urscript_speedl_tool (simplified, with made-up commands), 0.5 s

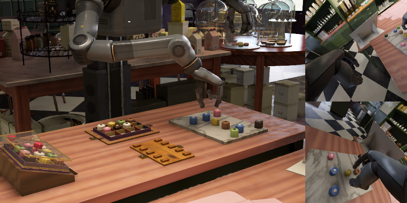R 190 417 1468, 1 100 0, 100 -1 -2, 19, tips 17 22 124, 26 71 125, 6 44 74, -13 40 67. L 354 215 1888, 0 100 0, -72 0 70, 32, tips 17 -23 124, 26 -71 125, 6 -71 124, -15 -72 121. Camera 506, 0 27 96, 100 1 0

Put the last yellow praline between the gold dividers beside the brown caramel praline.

right: speedl(in_tool([0.003, 0.035, 0.037, 0.00, 0.00, -0.03]), a=5)
right: rq_move(205)
right: set_thumb([0.000, 0.000, 0.000])
right: set_index([0.000, 0.000, 0.000])
right: set_middle([0.000, 0.000, 0.000])
right: set_ring([0.000, 0.000, 0.000])
left: speedl(in_tool([-0.001, 0.000, 0.000, 0.00, 0.00, 0.00]), a=5)
left: rq_move(171)
left: set_thumb([0.000, 0.000, 0.000])
left: set_index([0.000, 0.000, 0.000])
left: set_middle([0.000, 0.000, 0.000])
left: set_ring([0.000, 0.000, 0.000])
